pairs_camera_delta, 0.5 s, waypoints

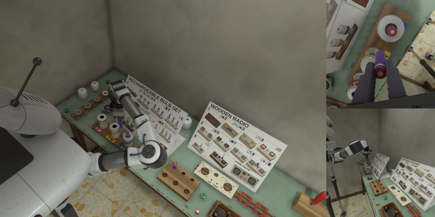R -219 59 1282, -7 67 74, 3 74 -67, 17. Base. Camera 1199, 7 -67 -74

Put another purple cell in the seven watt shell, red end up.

position x=-53 y=-12 z=+33 rotation rx=+0.1 ry=-0.1 rz=+0.1 grip=-17
